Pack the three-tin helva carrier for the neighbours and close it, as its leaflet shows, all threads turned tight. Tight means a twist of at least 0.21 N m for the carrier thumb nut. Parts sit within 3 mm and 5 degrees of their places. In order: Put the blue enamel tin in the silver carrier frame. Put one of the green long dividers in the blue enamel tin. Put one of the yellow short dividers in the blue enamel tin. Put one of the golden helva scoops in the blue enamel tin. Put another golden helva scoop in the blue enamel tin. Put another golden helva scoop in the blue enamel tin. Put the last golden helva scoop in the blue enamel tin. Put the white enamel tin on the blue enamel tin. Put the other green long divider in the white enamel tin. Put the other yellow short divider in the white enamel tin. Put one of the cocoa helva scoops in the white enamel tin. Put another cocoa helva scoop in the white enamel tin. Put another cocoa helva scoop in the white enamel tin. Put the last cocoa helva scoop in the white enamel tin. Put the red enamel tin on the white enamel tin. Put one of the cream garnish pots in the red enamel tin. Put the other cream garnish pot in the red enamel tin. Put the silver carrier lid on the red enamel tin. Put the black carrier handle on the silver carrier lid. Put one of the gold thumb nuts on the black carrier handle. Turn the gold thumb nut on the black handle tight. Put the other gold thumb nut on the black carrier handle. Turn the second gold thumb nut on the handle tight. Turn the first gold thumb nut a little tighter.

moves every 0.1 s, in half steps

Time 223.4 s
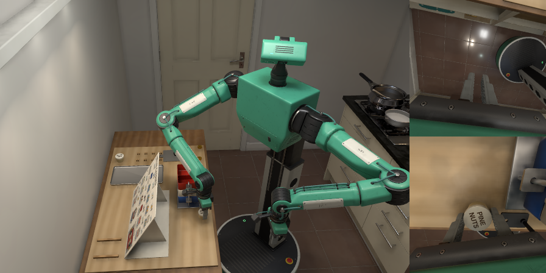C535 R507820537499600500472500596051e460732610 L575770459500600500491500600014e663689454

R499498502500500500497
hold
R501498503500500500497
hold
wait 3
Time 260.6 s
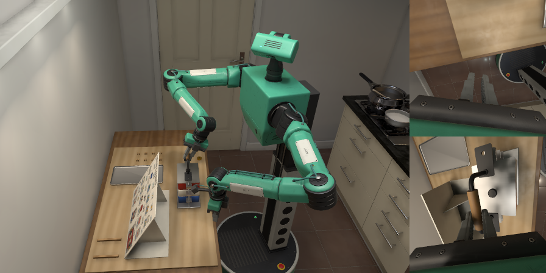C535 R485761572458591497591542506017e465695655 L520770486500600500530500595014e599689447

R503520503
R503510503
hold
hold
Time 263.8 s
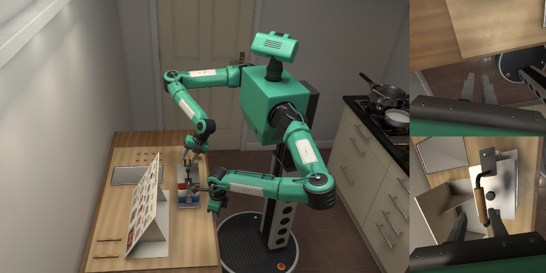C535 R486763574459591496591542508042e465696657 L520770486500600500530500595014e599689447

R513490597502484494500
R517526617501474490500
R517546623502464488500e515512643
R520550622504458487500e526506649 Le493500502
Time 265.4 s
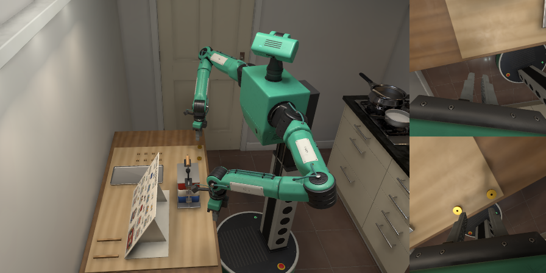C535 R499800672500600498529502596042e514700753 L520770486500600500530500595014e599689447

R506542552504490499500e534510519
R506536533e513508506
R502520513
hold
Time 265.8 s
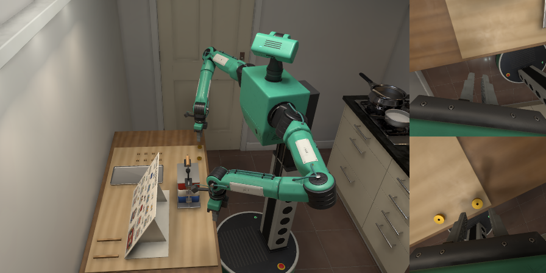C535 R500807680500600500524500597042e518701756 L520770486500600500530500595014e599689447

hold
hold
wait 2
R503500499
hold
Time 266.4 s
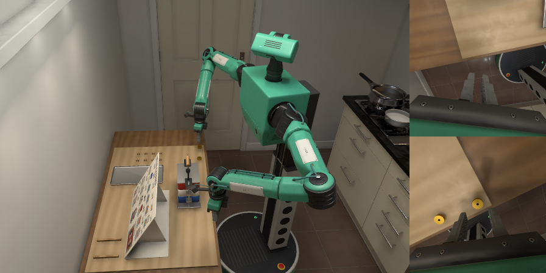C535 R500807680500600500525500597042e518701755 L520770486500600500530500595014e599689447

hold
hold
R503520499
R503542499
R503556499
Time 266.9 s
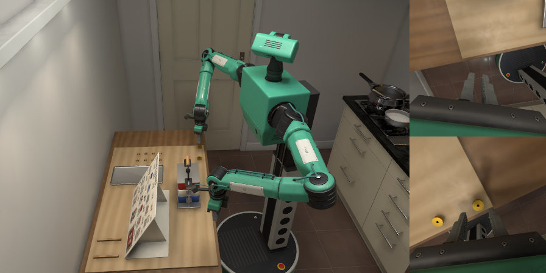C535 R500812679500600500525500597042e515703754 L520770486500600500530500595014e599689447

R504560501
R504554501
R504540501
R502520501
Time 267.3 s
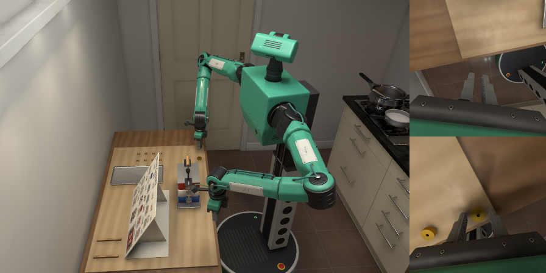C535 R500823679500600500525500597042e510708750 L520770486500600500530500595014e599689447

hold
hold
hold
R502498501499500502460
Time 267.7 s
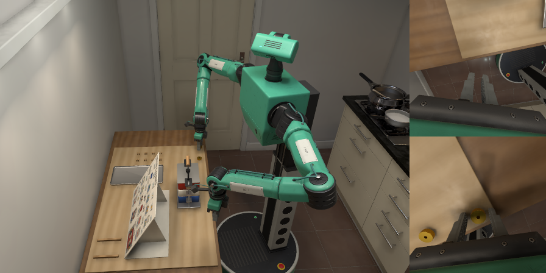C535 R500824679500600500525500597038e510709750 L520770486500600500530500595014e599689447

R502498501499500502460
R502498501500500500472
hold
hold
hold
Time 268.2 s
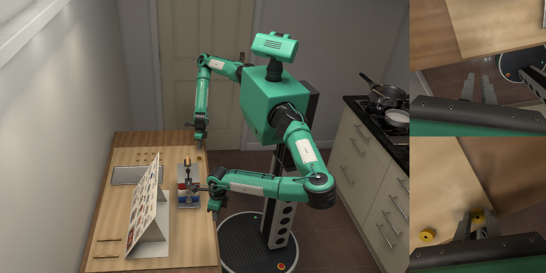C535 R500824679500600500525500597026e510709750 L520770486500600500530500595014e599689447

R502476501
R501452496500498500500
R497430476500492500500
R492420451500482500500
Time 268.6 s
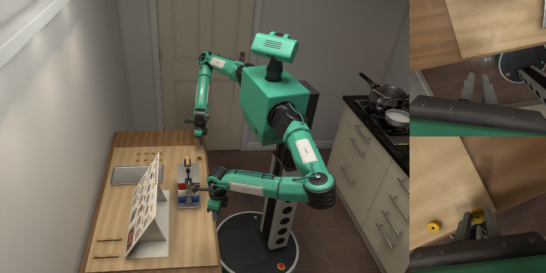C535 R500815677500600500522500598026e512706752 L520770486500600500530500595014e599689447

R486418424500464500500e454486473
R482422406500448500500e426488449
R482426400500436500500e413488430
R482428398500428500500
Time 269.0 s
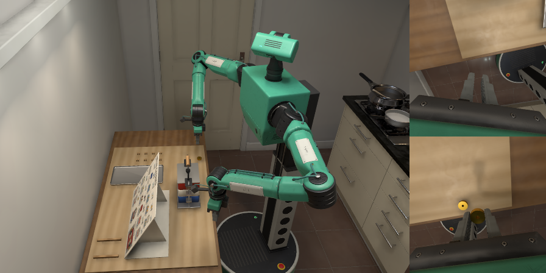C535 R496798659500600500487500599026e499703743 L520770486500600500530500595014e599689447

R482428398500422500500
R482430398500418500500
R482430398500418500500e420460401
R482430398500420500500e429454395
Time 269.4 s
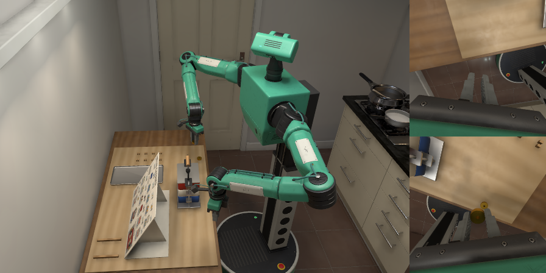C535 R492783637500600500434500575026e482697723 L520770486500600500530500595014e599689447

R480430397500422500500e441452397
R482430398500426500500e450452402
R482432400498434499500e461456406
R482438404498446499500
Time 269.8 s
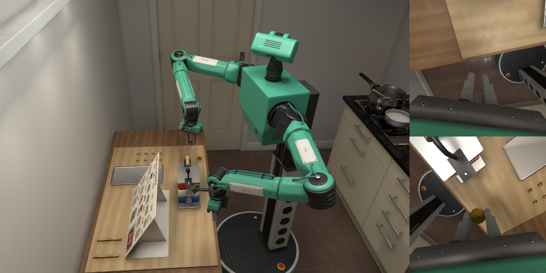C535 R488769615500600500405500530026e471687702 L520770486500600500530500595014e599689447

R486454414500462500500
R487474429500476500500
R491504455
R495522482
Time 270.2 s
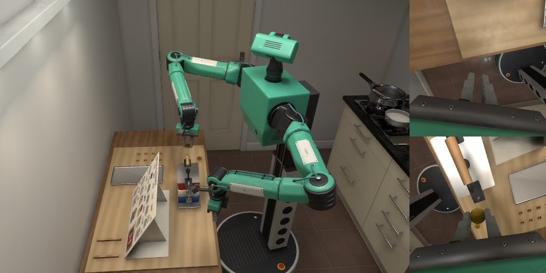C535 R485763599500600501401500510026e467684687 L520770486500600500530500595014e599689447

R501520498
hold
hold
hold
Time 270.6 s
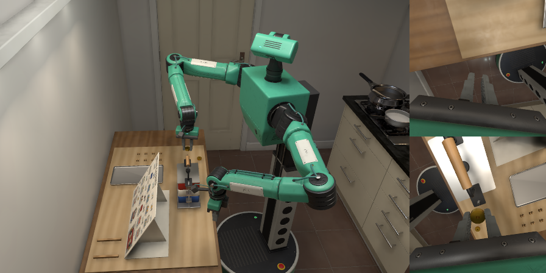C535 R485766598500600500401500511026e466686686 L520770486500600500530500595014e599689447

hold
hold
R501498504
R500498506
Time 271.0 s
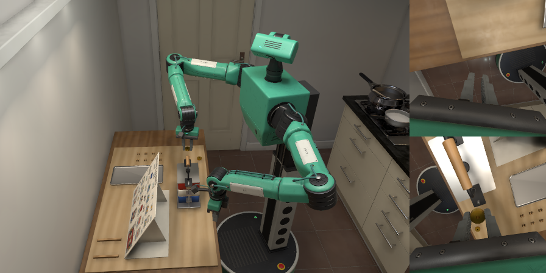C535 R485766598500600500401500511026e466686686 L520770486500600500530500595014e599689447

hold
hold
hold
R501522503
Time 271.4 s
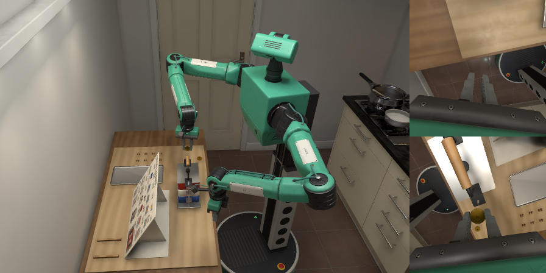C535 R485766598500600500401500511026e466686686 L520770486500600500530500595014e599689447

R501544504498500499500
R503548505
R501538504e498518493
R501528503
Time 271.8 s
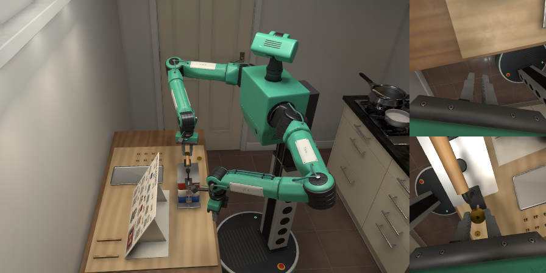C535 R485776599501600500401501511026e466691685 L520770486500600500530500595014e599689447

R503522503
R503518503
R501512503
R501512503
